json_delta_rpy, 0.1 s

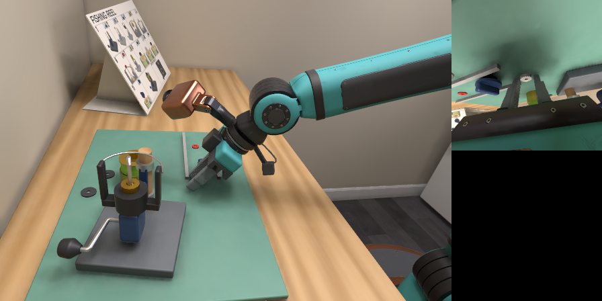R 640 -364 26, 49 -31 -81, 54 84 0, 29. Base. Camera 881 82 408, -49 -70 -52, -85 51 11

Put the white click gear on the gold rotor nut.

{"arm": {"grip": 0.24}}
